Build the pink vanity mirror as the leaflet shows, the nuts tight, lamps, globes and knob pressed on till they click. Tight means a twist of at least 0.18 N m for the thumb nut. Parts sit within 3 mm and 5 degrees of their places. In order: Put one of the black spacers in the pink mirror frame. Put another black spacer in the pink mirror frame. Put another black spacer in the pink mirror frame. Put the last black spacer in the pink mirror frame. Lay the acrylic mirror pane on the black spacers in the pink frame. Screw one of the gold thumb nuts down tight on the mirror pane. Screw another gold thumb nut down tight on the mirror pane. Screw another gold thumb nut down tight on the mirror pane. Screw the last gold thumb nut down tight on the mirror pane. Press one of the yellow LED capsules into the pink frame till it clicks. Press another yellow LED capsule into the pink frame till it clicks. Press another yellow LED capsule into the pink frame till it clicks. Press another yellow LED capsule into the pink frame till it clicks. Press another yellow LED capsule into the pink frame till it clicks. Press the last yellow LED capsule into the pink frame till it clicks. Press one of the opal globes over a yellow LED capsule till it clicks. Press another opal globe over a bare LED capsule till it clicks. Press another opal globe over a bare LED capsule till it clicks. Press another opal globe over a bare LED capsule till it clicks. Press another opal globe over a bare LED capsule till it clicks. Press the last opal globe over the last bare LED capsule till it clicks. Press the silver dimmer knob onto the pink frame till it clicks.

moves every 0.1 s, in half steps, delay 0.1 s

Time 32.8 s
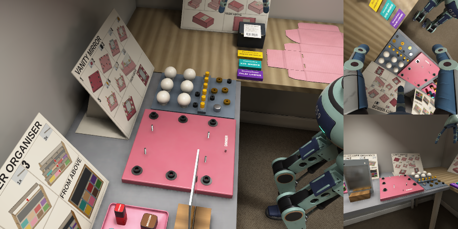C543 R557620510500600499501499400142t500418647i571541647m429541647e628533467

hold
B501502498
B503508493
B507516486
B510523479
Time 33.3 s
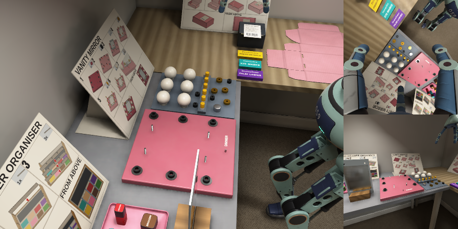C543 R557620510500600499499499400142t500418647i571541647m429541647e627533466

B512527475
B514530472
B515532471
B514530472
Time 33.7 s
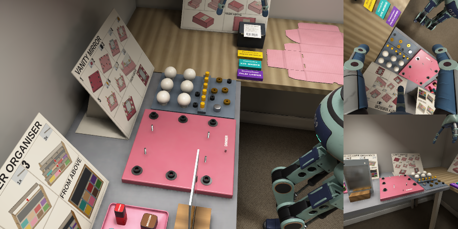C543 R555620505499600499492499400142t500418647i571541647m429541647e623533456

B512527475
B509522480
B506515486
B504508492
